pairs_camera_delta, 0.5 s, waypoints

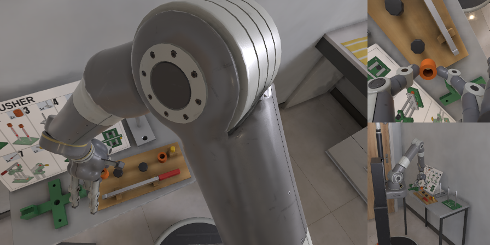R -268 161 708, -6 49 87, -27 83 -48, 29, tips 0 -29 175, 30 111 168, 0 24 178, -30 111 168. Base. Camera 804, 7 -49 -87

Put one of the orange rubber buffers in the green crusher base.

position x=+92 y=-89 z=-14 rotation rx=-1.5 ry=+11.3 rz=+20.8 grip=-15 thumb thumb_x=+0 thumb_y=+2 thumb_z=-1 index index_x=+0 index_y=-1 index_z=+0 middle middle_x=+0 middle_y=-4 middle_z=-1 ring ring_x=+0 ring_y=+0 ring_z=+0 | base forward=+0 left=+0 turn_left=+0.0
